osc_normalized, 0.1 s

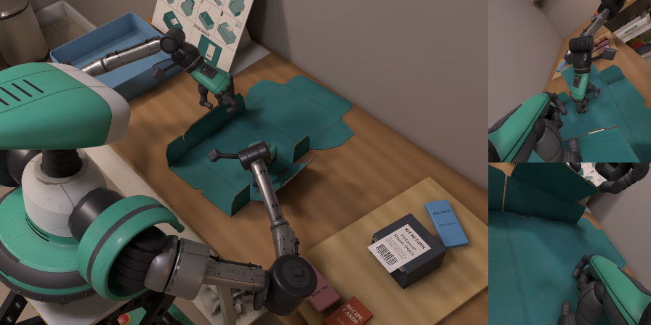R 524 -74 0, 2 1 -100, 78 62 2, 29, tips 15 16 107, 16 78 108, 6 44 74, -10 40 66, -22 39 60. L 534 58 138, 3 -14 -99, -25 96 -14, 29, tips 16 -17 107, 16 -77 107, 6 -43 74, -10 -40 66, -21 -39 60. Base. Camera -132 -768 1157, 43 49 -76, 70 -72 -6

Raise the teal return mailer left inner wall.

[0.000, 0.000, 0.000, 0.000, 0.000, 0.000, 0.34, 0.000, 0.000, 0.000, 0.000, 0.000, 0.000, 0.000, 0.000, 0.000, 0.000, 0.000, 0.000, 0.000, 0.000, 0.000, -0.084, 0.071, 0.003, 0.004, 0.001, -0.036, 0.42, 0.000, 0.000, 0.000, 0.000, 0.000, 0.000, 0.000, 0.000, 0.000, 0.000, 0.000, 0.000, 0.000, 0.000, 0.000, 0.000, 0.000, 0.000]
